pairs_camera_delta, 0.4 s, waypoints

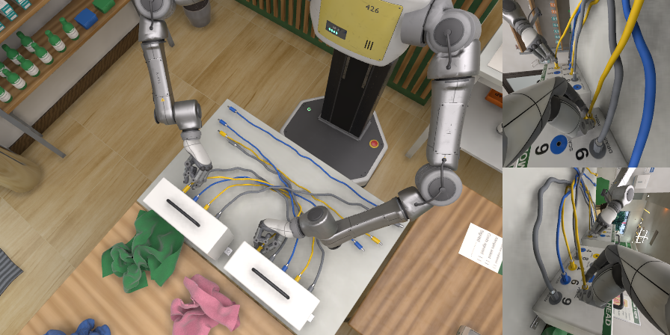R -201 51 1226, -46 82 34, 78 55 -28, 7, tips 16 34 134, 17 68 135, 7 47 74, -11 45 67. L 29 261 1194, -47 81 35, 77 57 -28, 1, tips 17 -39 133, 17 -63 134, 7 -49 68, -11 -47 60. Base. Camera 1252, -8 -35 -93

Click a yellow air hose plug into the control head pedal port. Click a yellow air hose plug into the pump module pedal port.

R: position x=+2 y=+1 z=+0 grip=-7 thumb thumb_x=+1 thumb_y=+7 thumb_z=+1 index index_x=+1 index_y=-9 index_z=+1 middle middle_x=-1 middle_y=+0 middle_z=+7 ring ring_x=+0 ring_y=-1 ring_z=+4 | L: position x=+1 y=-1 z=+0 rotation rx=+0.0 ry=+0.0 rz=+0.0 grip=-1 thumb thumb_x=+3 thumb_y=-33 thumb_z=-16 index index_x=+6 index_y=+31 index_z=-16 middle middle_x=+0 middle_y=+0 middle_z=+0 ring ring_x=+0 ring_y=-1 ring_z=-1 | base forward=+0 left=+0 turn_left=+0.0
